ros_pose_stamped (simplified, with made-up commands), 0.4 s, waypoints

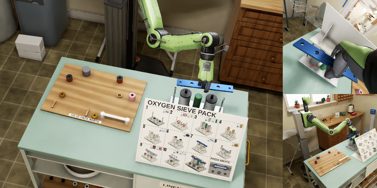R 550 -524 160, 0 -1 -100, 27 -96 1, 19, tips 17 23 107, 18 69 108, 7 45 63, -10 42 56. Base. Camera 684 -1710 1500, -22 59 -78, 92 40 4
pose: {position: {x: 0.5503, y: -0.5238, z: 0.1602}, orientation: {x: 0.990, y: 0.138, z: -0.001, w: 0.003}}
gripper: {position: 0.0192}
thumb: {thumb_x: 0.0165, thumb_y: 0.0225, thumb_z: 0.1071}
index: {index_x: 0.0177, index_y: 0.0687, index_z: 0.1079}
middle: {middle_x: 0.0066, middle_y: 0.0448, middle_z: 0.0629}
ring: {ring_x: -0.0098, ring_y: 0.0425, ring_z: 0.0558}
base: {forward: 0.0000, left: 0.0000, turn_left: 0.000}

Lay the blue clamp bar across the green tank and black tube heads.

pose: {position: {x: 0.5386, y: -0.5579, z: 0.1607}, orientation: {x: 0.996, y: 0.091, z: -0.001, w: 0.003}}
gripper: {position: 0.0046}
thumb: {thumb_x: 0.0173, thumb_y: 0.0358, thumb_z: 0.1019}
index: {index_x: 0.0192, index_y: 0.0547, index_z: 0.1017}
middle: {middle_x: 0.0066, middle_y: 0.0443, middle_z: 0.0630}
ring: {ring_x: -0.0098, ring_y: 0.0411, ring_z: 0.0572}
